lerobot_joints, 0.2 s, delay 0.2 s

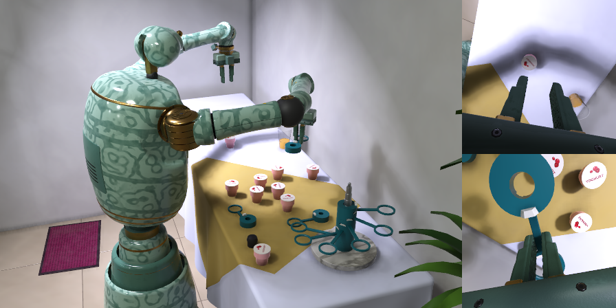R joints 108 27 -97 78 -116 106 -19, 580 -157 208, -1 1 -100, -58 82 1, 9. L joints 117 45 -97 62 142 -125 146, 595 382 306, 0 -1 -100, 100 -9 0, 30. Torso joints 273. Base. Camera -465 -1437 928, 46 78 -43, 86 -52 -2
{"right_j1.pos": 107.7, "right_j2.pos": 27.3, "right_j3.pos": -97.5, "right_j4.pos": 77.6, "right_j5.pos": -115.8, "right_j6.pos": 105.9, "right_j7.pos": -19.0, "right_grip.pos": 8, "left_j1.pos": 117.1, "left_j2.pos": 44.7, "left_j3.pos": -96.7, "left_j4.pos": 62.0, "left_j5.pos": 142.2, "left_j6.pos": -124.6, "left_j7.pos": 145.9, "left_grip.pos": 27, "t1.pos": 273.3, "forward.pos": 0.0, "left.pos": 0.0, "turn_left.pos": 0.0}

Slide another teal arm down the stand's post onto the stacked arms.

{"right_j1.pos": 114.0, "right_j2.pos": 31.9, "right_j3.pos": -100.1, "right_j4.pos": 68.5, "right_j5.pos": -114.8, "right_j6.pos": 112.4, "right_j7.pos": -23.3, "right_grip.pos": 0, "left_j1.pos": 117.1, "left_j2.pos": 44.7, "left_j3.pos": -96.7, "left_j4.pos": 61.9, "left_j5.pos": 142.2, "left_j6.pos": -124.6, "left_j7.pos": 145.9, "left_grip.pos": 27, "t1.pos": 273.4, "forward.pos": 0.1, "left.pos": 0.1, "turn_left.pos": 0.0}
